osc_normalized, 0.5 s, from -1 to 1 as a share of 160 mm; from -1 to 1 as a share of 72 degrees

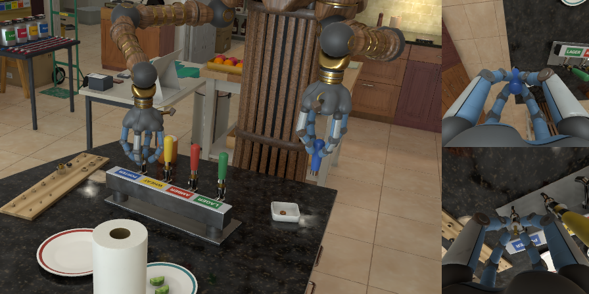R 783 -172 146, 0 0 -100, 96 28 0, 37, tips 0 -28 179, 28 0 178, -1 29 179, -29 0 179. L 864 418 360, 0 0 -100, 71 -71 0, 22, tips 0 21 178, 20 1 179, 0 -21 179, -21 0 178. Base. Camera 2074 653 860, -85 -36 -40, -42 90 8

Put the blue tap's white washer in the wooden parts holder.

[0.000, 0.005, -0.063, 0.000, 0.000, 0.000, 0.62, 0.000, 0.000, 0.000, 0.000, 0.000, 0.000, 0.000, 0.000, 0.000, 0.000, 0.000, 0.000, 0.000, 0.000, 0.000, 0.000, 0.000, 0.000, 0.93, 0.000, 0.000, 0.000, 0.000, 0.000, 0.000, 0.000, 0.000, 0.000, 0.000, 0.000, 0.000, 0.000, 0.000, 0.000]
